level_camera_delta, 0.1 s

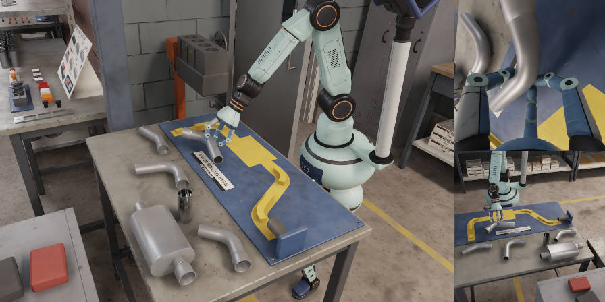R -25 699 1188, -51 82 -25, 72 57 39, 28, tips 0 -34 146, 11 11 142, -10 12 142. Base. Camera 748, 2 53 85, 100 -4 0

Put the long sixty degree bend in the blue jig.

R515492464501471497484t500534484i502477494m498476493
